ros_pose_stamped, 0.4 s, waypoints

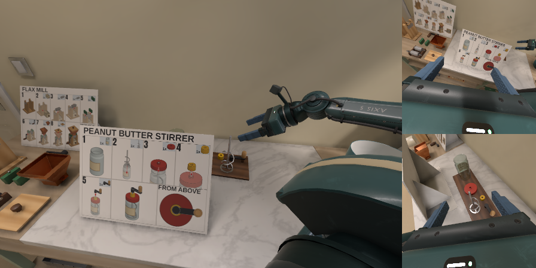R 386 -471 225, 72 35 -59, 44 -90 0, 100. L 314 206 458, 65 -55 -52, -64 -77 2, 110. Base. Head -37 35. Camera 99 -54 538, 65 -50 -57, -61 -79 0
right_pose: {position: {x: 0.3859, y: -0.4710, z: 0.2250}, orientation: {x: -0.870, y: -0.201, z: -0.439, w: 0.101}}
right_gripper: {position: 0.1000}
left_pose: {position: {x: 0.3138, y: 0.2061, z: 0.4584}, orientation: {x: 0.822, y: -0.290, z: 0.457, w: 0.175}}
left_gripper: {position: 0.1100}
base: {forward: 0.0000, left: 0.0000, turn_left: 0.000}
head: {pan: -0.653, tilt: 0.604}

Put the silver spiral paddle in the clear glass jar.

right_pose: {position: {x: 0.4115, y: -0.4582, z: 0.1891}, orientation: {x: -0.871, y: -0.199, z: -0.437, w: 0.104}}
right_gripper: {position: 0.0600}
base: {forward: 0.0000, left: -0.0001, turn_left: 0.000}
